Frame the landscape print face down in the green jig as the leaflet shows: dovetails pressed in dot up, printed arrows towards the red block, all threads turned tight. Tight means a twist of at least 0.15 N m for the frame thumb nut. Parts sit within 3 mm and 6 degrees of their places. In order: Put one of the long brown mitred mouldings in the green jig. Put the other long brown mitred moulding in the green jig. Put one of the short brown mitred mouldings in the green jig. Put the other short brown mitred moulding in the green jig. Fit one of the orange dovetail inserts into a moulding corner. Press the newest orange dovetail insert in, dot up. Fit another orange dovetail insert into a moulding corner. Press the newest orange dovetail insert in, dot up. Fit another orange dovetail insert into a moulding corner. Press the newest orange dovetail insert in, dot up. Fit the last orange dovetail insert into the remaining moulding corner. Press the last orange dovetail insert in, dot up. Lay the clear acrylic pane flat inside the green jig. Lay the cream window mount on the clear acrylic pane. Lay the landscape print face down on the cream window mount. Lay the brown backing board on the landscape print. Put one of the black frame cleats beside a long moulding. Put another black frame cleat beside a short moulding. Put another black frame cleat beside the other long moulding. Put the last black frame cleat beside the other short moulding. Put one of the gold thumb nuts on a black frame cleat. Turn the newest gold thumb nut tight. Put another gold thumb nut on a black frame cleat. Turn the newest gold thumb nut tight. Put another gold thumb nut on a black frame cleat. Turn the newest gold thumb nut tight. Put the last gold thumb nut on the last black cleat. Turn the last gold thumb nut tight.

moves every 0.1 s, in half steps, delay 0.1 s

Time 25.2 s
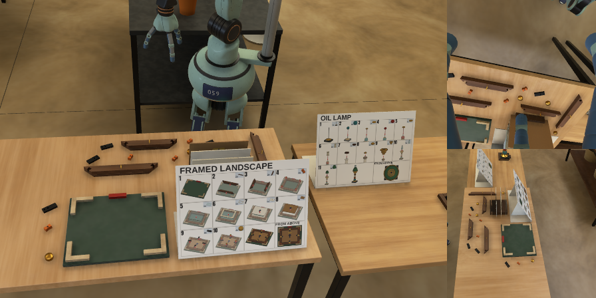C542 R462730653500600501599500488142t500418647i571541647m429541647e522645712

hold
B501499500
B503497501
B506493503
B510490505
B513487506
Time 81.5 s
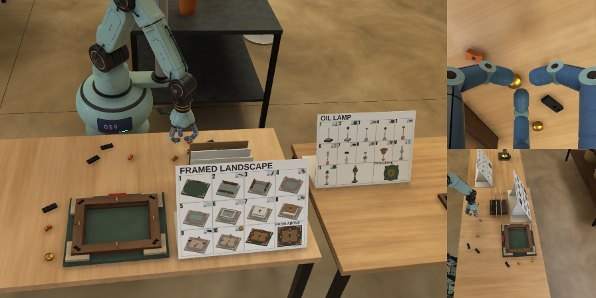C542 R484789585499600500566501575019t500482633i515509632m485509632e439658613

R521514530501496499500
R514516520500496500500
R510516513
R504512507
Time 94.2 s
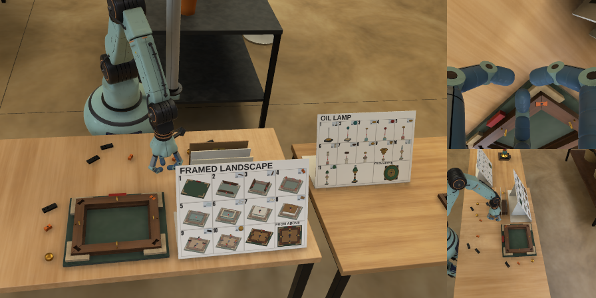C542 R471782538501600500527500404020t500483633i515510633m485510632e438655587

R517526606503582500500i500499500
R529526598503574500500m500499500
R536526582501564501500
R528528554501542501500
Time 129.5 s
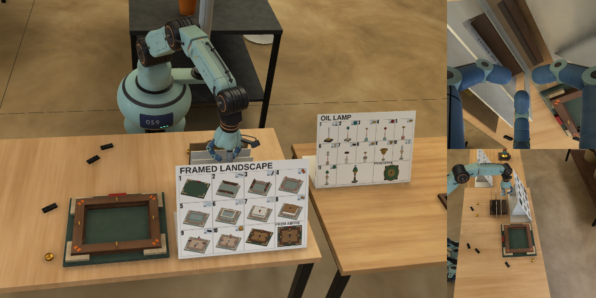C542 R523755519500600501423500437026t500479633i518510633m482511633e482681595

hold
hold
R501518499
R501534499
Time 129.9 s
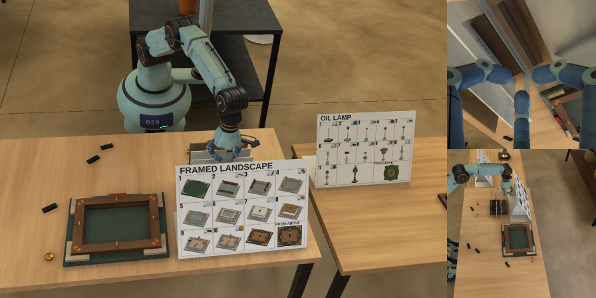C542 R523755519500600501423500437026t500479633i518510633m482511633e482681595

R501534499
R500528500
hold
R499504501
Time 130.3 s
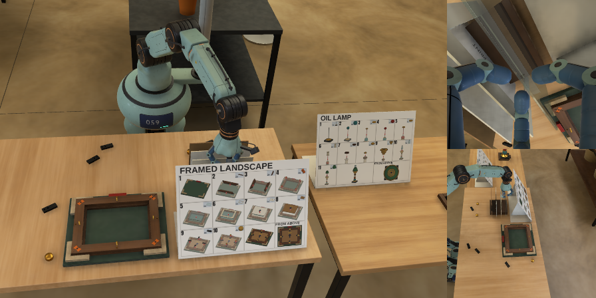C542 R523762519500600501423500436026t500479633i518510633m482511633e483682594

hold
Rt500505500i495497500m504497500
hold
Ri495497500m505497500
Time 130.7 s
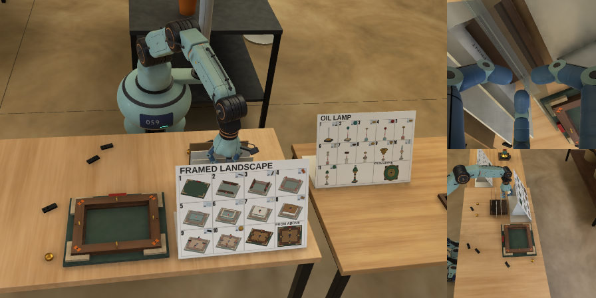C542 R523762519500600501423500436021t500482633i516509633m484509633e483682594

Rt500504500i495497500m505497500
Rt500504500i495497500m505497500
Rt500504500i495497500m505497500
Rt500504500i495497500m505497500
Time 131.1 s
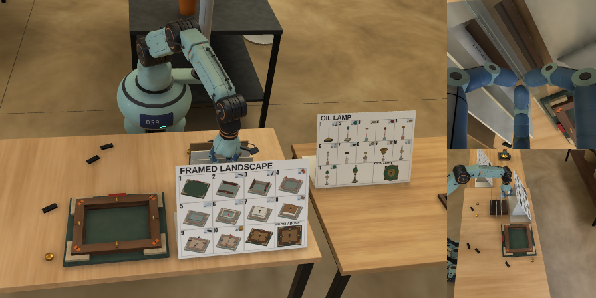C542 R523762519500600501423500436009t500487633i510506633m489506633e483682594

Rt500505500i499500499m505497499
Rt500499500m506497499
Rt500507494i488493490m511495491
Rt500513488i478487480m518491481
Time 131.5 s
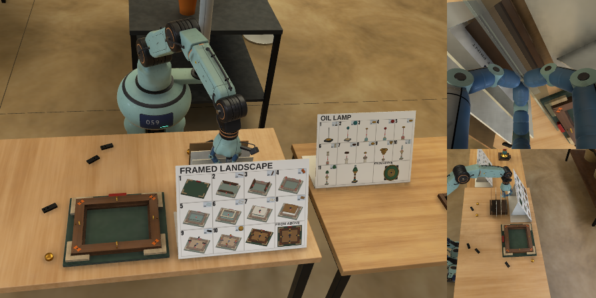C542 R523762519500600501423500436004t500489633i510506633m493503634e483682594

Rt500519484i473485472m524488472
Rm523489475
hold
Rt500517486
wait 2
R499478499
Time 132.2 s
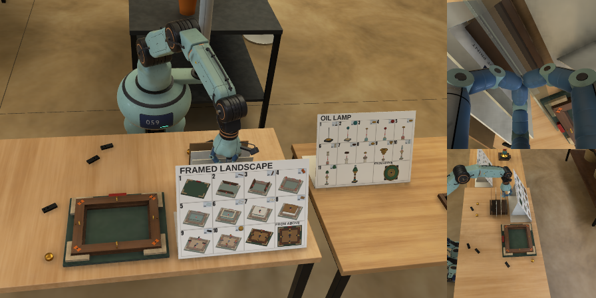C542 R523763519500600501423500436000t500492631i509505633m495501631e483682594

R499454499
R497444500
R491444503499500501500
R466456505494498500500
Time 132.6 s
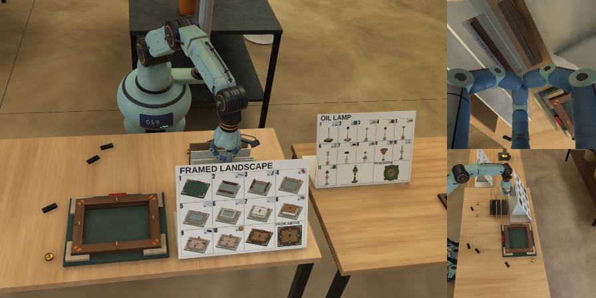C542 R523753519500600500423500436000t500492631i509505633m495501631e482681595

R433472506490496496500
R400484498486492494500
R380492483483490494500
R374498472482490493500
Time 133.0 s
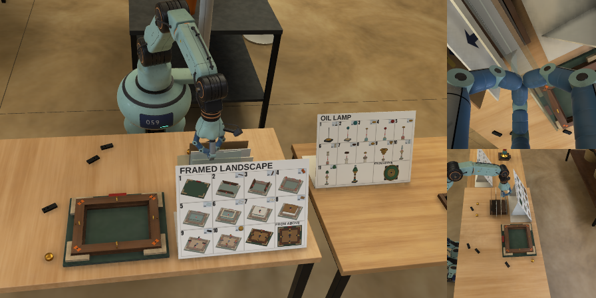C542 R506748518503600492426497433000t500492631i509505633m495501631e473670602

R372498463482490493500
R372500458482490496500
R373502454482490496500
R379506448482492496500
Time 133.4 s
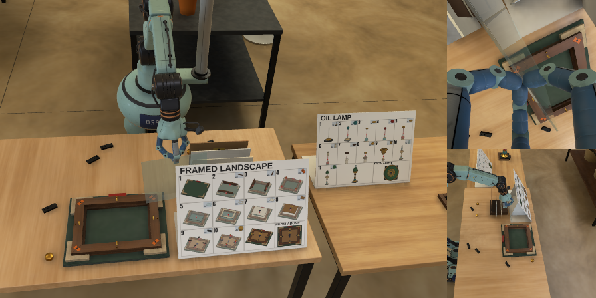C542 R478748510510597479431491428000t500492631i509505633m495501631e460663606

R382508442482492496500
R380512438482492496500
R383514438482492496500
R392524447483492497500
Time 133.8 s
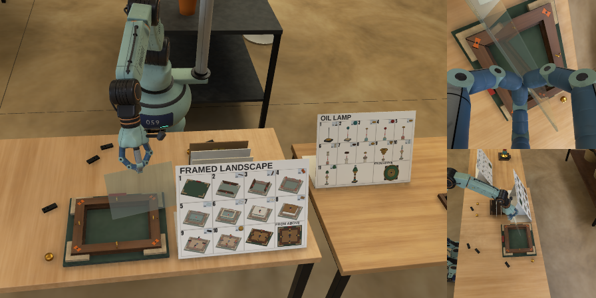C542 R452750497515593467435485426000t500492631i509505633m495501631e450665602

R403530455484492501500
R434534470489494503500
R465534484493496501500
R486522494
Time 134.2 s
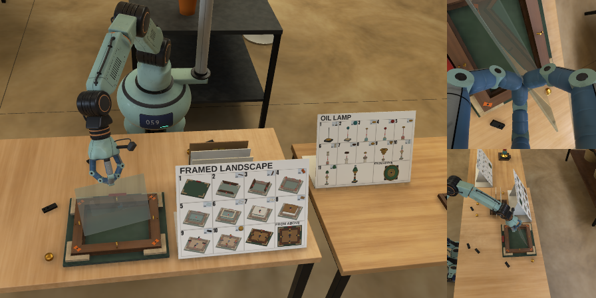C542 R434757488518590460439478424000t500492631i509505633m495501631e441672595

hold
hold
hold
R501512499497500500500
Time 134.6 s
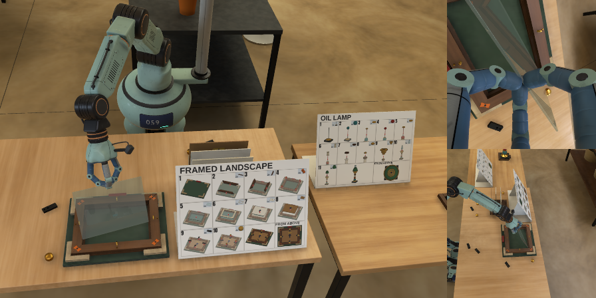C542 R433758488518589459439477424000t500492631i509505633m495501631e439673594

R500524497494500497500
R504524493494504497500
R509516489497510500500
R514508486499516501500
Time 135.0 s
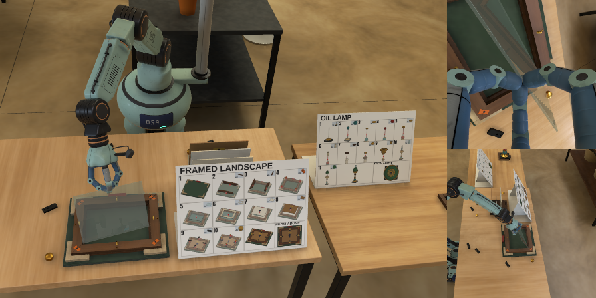C542 R433763486518588456437476426000t500492631i509505633m495501631e439674593

R516502485500520500500
R517500483499520499500
R516498482497520500500
R513500485499516501500
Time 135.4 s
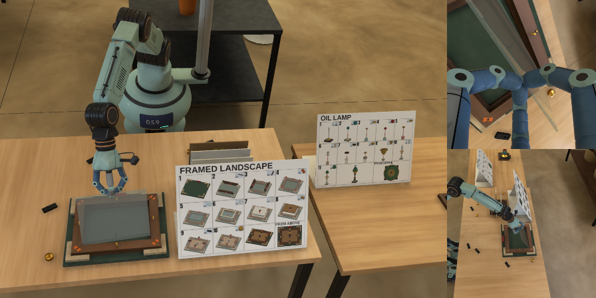C542 R436764483511588453427475436000t500492631i509505633m495501631e442675592

R509504489500510500500t500513490i479487481m518491482
R506504494500506500500t500505497i492495495m507497495
Rt500499500i501500500m499500500
Rt500497500i503502500m497502500
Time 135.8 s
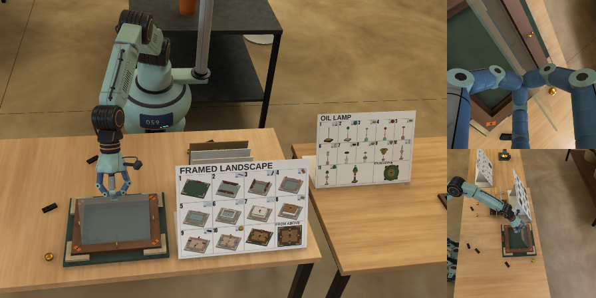C542 R438764481507588453423475441001t500491631i509505633m494501632e444676591

Rt500495500i504502500m496502500
Rt500485501i514508499m485510500
Rt500485502m484511500
Rt500489502i509505500m488509501
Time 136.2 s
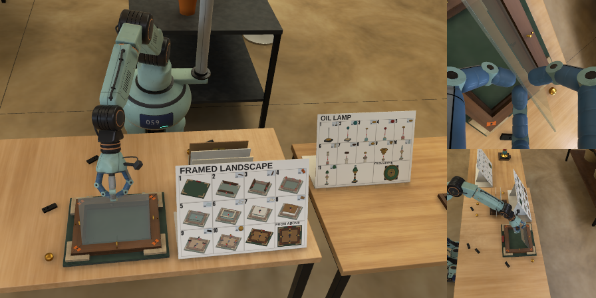C542 R438764481507588452423475441021t500481632i518510633m485506632e444676591

Rt500495500
hold
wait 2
R500502500
R499508507
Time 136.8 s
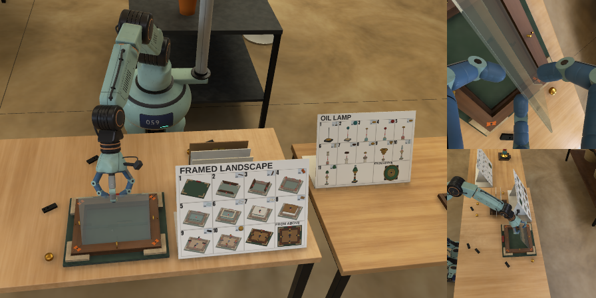C542 R438764481507588452423475441038t500473633i523513633m477513633e444676591

R497518517
R495528532m500501500
R493536547
R491544551
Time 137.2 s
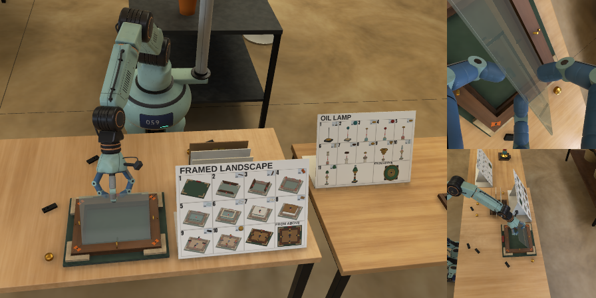C542 R438768485507588452423475441038t500473632i523513633m477513633e444675592

R493550547
R494554540
R494554534
R496552524
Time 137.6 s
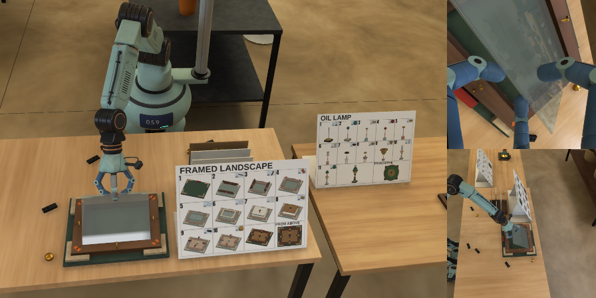C542 R436778495507588452423474441038t500473633i523513633m476513633e443672595

R497548514
R499540507
R500534506
R500518508
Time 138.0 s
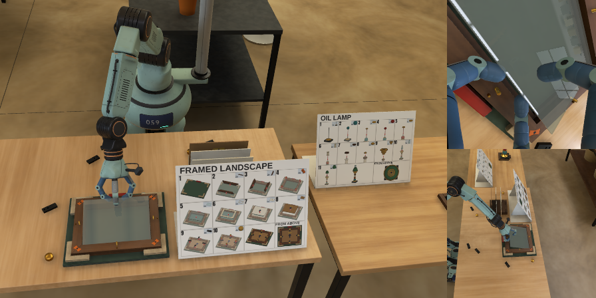C542 R435789499507588453423475441039t500473633i523513633m476513633e443675592

R498504513
R497494514m500501499
R497486514
R498474510
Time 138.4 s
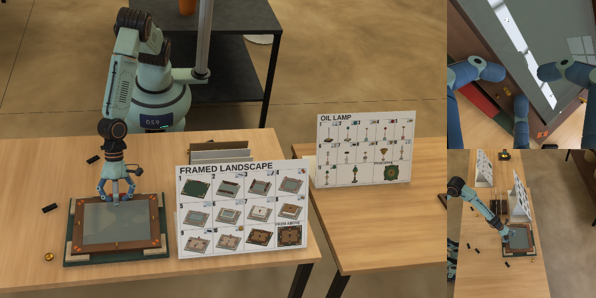C542 R435791501507588452423475441039t500473633i523513633m476514633e442675592

R500468506
R500478503m500499501
hold
hold
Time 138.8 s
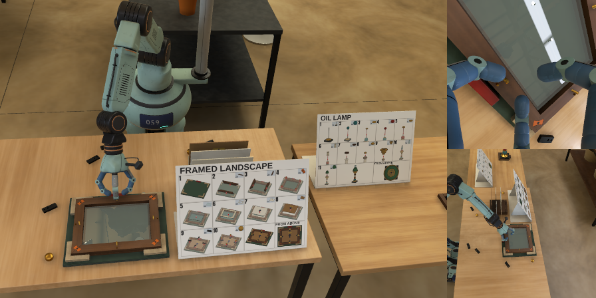C542 R435785503507588452423475441039t500473632i523513633m476514632e443671596

hold
hold
R510478502501500499500t500505500i495497500m505498500
R525456506504500499500
R555446516510500502500t500504500i495497500m505497500
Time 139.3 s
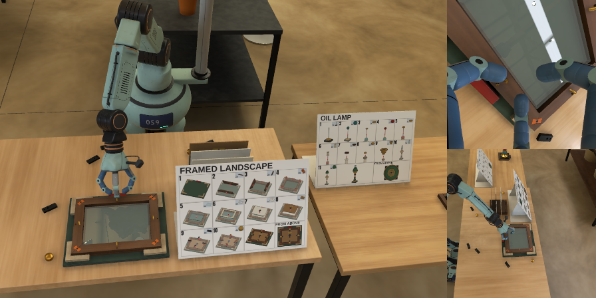C542 R436782503508588453423476441034t500475633i521512633m478512633e443670596

R583442525516500502500t500503500
R599442529518502502500t500502498i495497497m505497497
R606442531520502503500t500502500i500500499m501500500
R607442532520500503500t500501499i496498498m504498498
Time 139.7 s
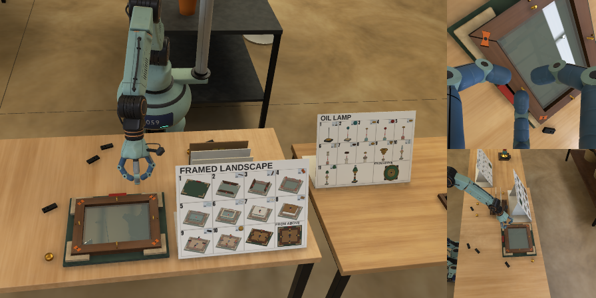C542 R455770508506593463423481439023t500479631i516509632m483509632e450664604

R609442531521500502500t500500501i502501501m498501501
R609446531521500502500
R611452531521500502500m498501501
R614462534521502502500
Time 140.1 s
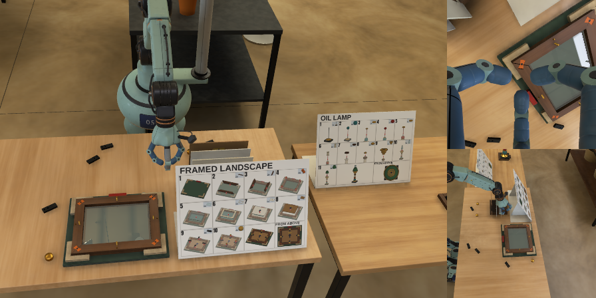C542 R478757515504597477423488437024t500479632i517510632m483510632e459661608

R618472535521502502500
R621484535518500502500
R618494535518500502500
R606500533517500503500
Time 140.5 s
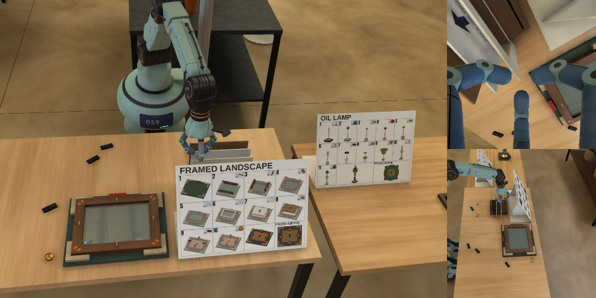C542 R504752523501600491423495437025t500479632i518510632m482510632e469664606

R589506528514500503500
R559514518508500500500
R532520510504500499500
R513514504
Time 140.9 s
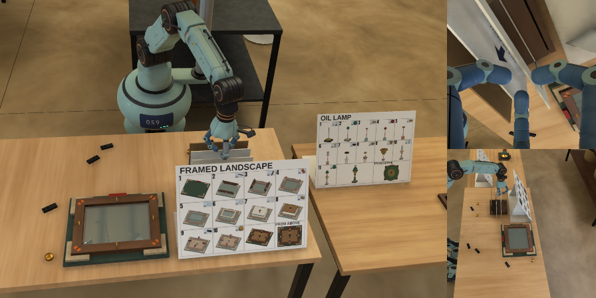C542 R521754529499600500423499437025t500479632i518510632m482510632e478671603

R504506501501500499500
R500502500
hold
hold
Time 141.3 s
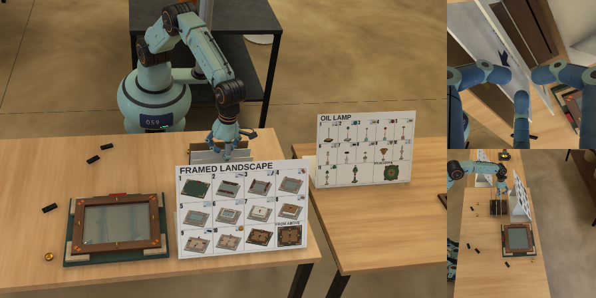C542 R522755529500600500423500437025t500479632i518510632m482510632e479672602

hold
R500516500
R500530500
R500534500
R500526500
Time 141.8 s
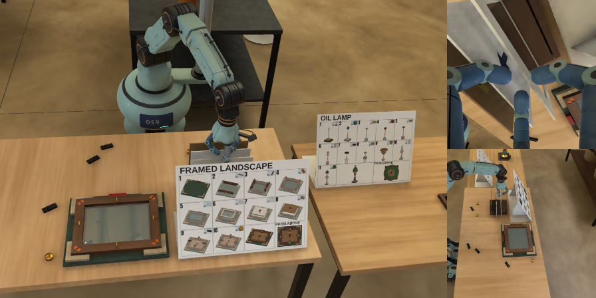C542 R522759529500600501423500437025t500479632i518510632m482510632e480672601

R499514501
hold
hold
Rt500505500i496498500m504498500
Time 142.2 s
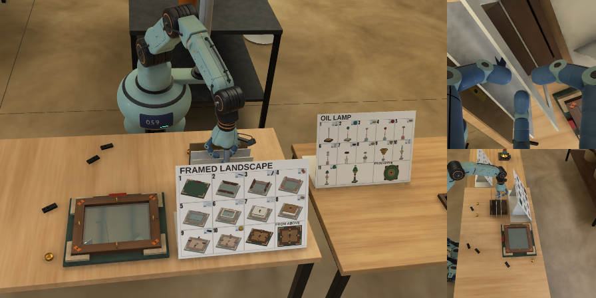C542 R521762529500600500423500437025t500479632i518510632m482510632e480673601

hold
Rt500505500i496498500m504498500
Rt500504500i496498500m504497500
Rt500504500i496498500m504497500
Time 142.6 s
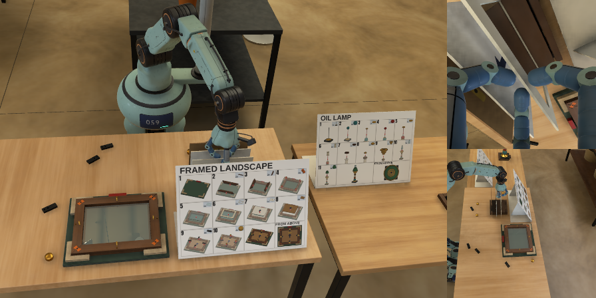C542 R521762529500600500423500437016t500485632i514508632m486508633e480673601

Rt500504500i496498500m504497500
Rt500504500i496497500m504498500
Rt500504500i496497500m505498500
Rt500505500i501500500m505498500
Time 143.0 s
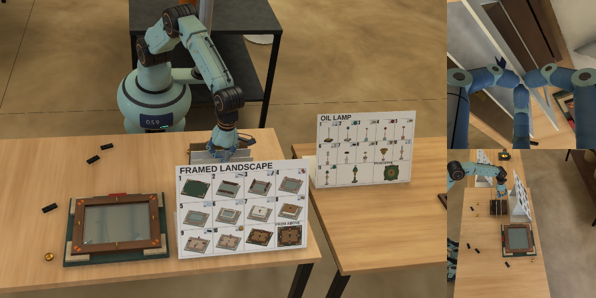C542 R521762529500600500423500437006t500489633i510506633m491505633e480673601

Rt500505500i501500500m500500499
Rt500501499i498499499m501499499
Rt500507494i487493491m511494491
Rt500514487i479488481m520488481
Rt500519483i474485473m524486473
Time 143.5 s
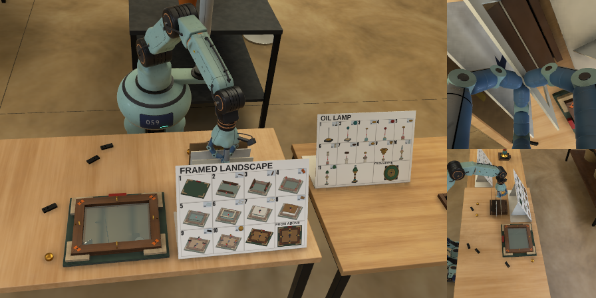C542 R521762529500600500423500437002t500492633i510506633m493504632e480673601

Rm523487474
Rm523487474
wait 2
R500478500
R499456499
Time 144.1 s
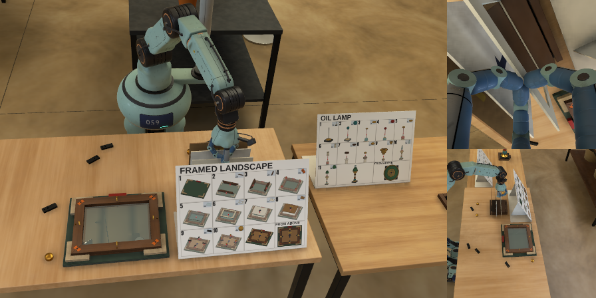C542 R521762529500600501423500437000t500493632i510506632m495502632e480673601

R499444499
R492444497
R468456487496498499500
R438472474490494496500
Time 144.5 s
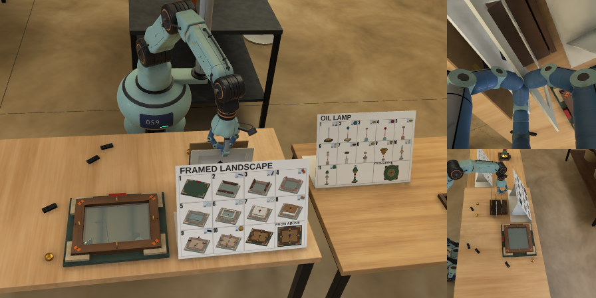C542 R520750528500600500423500436000t500493632i510506632m495502632e478671603

R406486461486492494500
R386496452483492494500
R377500449483490494500
R376500448483490494500
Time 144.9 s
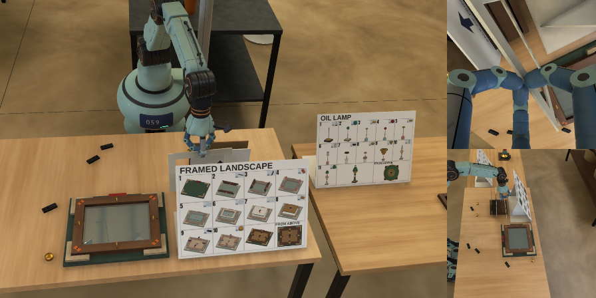C542 R499748519505599489427496432000t500493632i510506632m495502632e469665606

R377502447480490494500
R377504444480490494500
R379506442482492496500m523488474
R380508438482492496500
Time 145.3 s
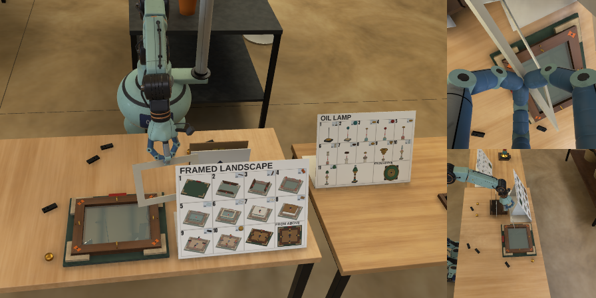C542 R472748507511597477432490428000t500493632i509506632m495502632e457663606

R383510438479492496500
R383514441480492497500i474484473
R392522447482492498500
R403530452486492500500
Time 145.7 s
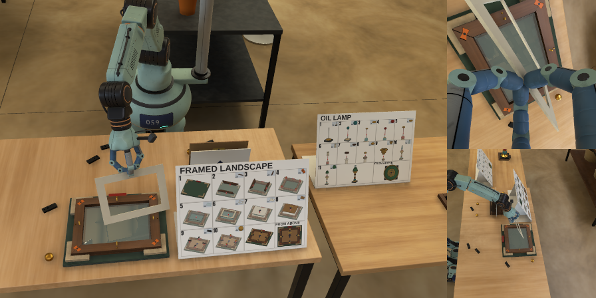C542 R446751494516592464436482425000t500493632i510506632m495502632e447667600

R432536468490494501500
R462536484493496501500
R484522496496498501500
R497506500
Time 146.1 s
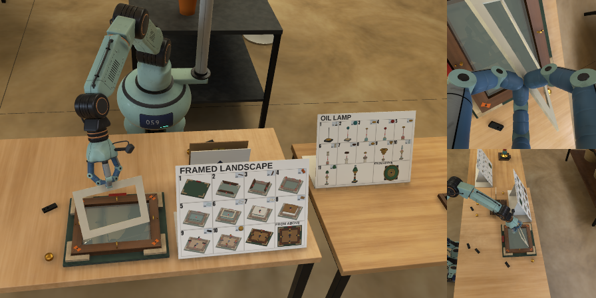C542 R433758488518590459439478424000t500493632i510506632m495502632e440673594

hold
hold
R501514499
R503528497500502500500
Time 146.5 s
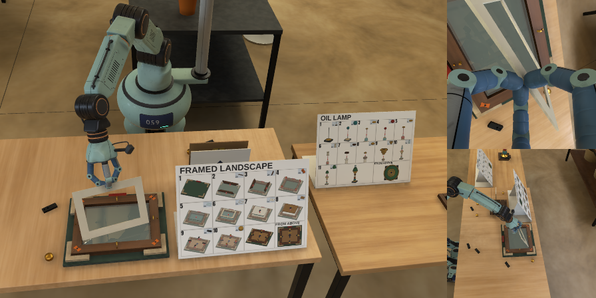C542 R433759488518589459439477424000t500493632i510506632m495502632e440673594

R510524490500510500500
R516512485500518500500
R520504480500522500500
R520500480500522500500
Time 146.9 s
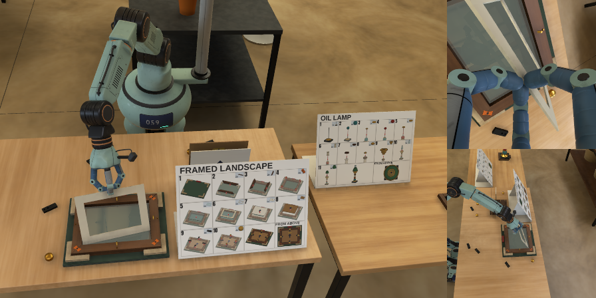C542 R435763485514590458433477430000t500493632i510506632m495502632e441675592

R517500480500520500500
R516502482499518501500t500514488i479487481m519490481
R509502489499512501500t500505497i492495495m507496495
Rt500499500i501500500m499500500
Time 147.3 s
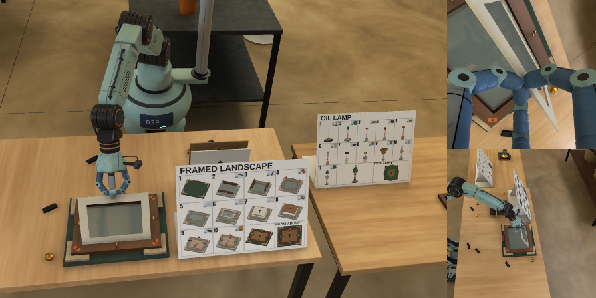C542 R439763481507589456423477440000t500493632i509506633m495502632e444677590

Rt500497500i503502500m497502500
R500500500t500495500i504503500m496503500
Rt500485500i514508499m486509500
Rt500483502i514507500m485510501
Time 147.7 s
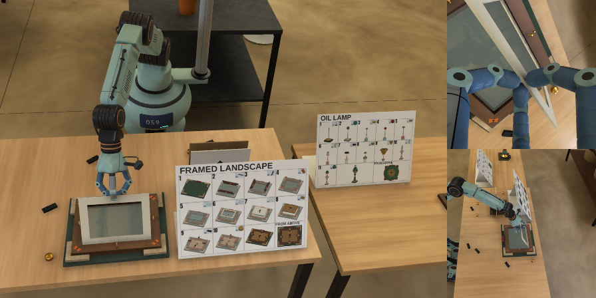C542 R439763481507589456423476441009t500488632i513508633m491504632e444677590

Rt500487501i509504500
Rt500494500
hold
Rm499501500
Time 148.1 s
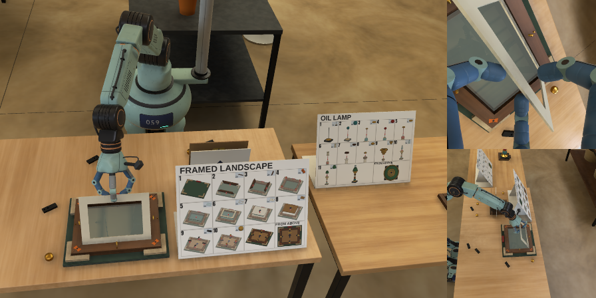C542 R439763481507589456423476441038t500473633i524514633m477513633e444677590

hold
R500502500
R499508501
R496514507
R494522525
R493530541
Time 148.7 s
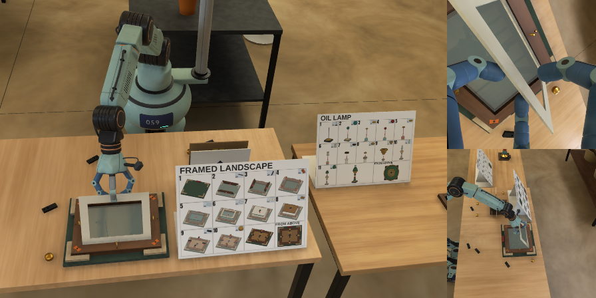C542 R438765482507589456423476441039t500472633i524514633m477514633e444677590

R493538547
R494542545
R494546540
R494546534
